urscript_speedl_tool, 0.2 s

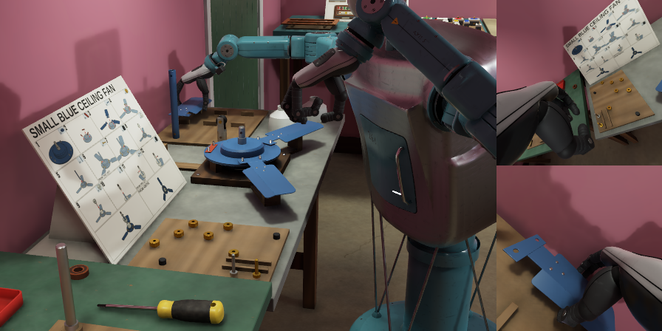R -190 562 2010, -10 99 3, -97 -11 24, 72, tips 15 3 124, 21 90 125, 4 89 125. L 107 343 1079, 0 100 0, 100 0 9, 11, tips 18 -28 106, 17 -66 108, 6 -43 74. Base. Camera 616, -1 36 93, 100 2 0

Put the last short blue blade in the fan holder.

speedl(in_tool([-0.001, 0.000, -0.003, 0.00, 0.00, 0.00]), a=5) # right
rq_move(104) # right
set_thumb([0.000, 0.000, 0.000]) # right
set_index([0.000, 0.000, 0.000]) # right
set_middle([0.000, 0.000, 0.000]) # right
speedl(in_tool([0.000, 0.000, 0.000, 0.00, 0.00, 0.00]), a=5) # left
rq_move(225) # left
set_thumb([0.000, 0.000, 0.000]) # left
set_index([0.000, 0.000, 0.000]) # left
set_middle([0.000, 0.000, 0.000]) # left
set_base([0.000, 0.000, 0.00])
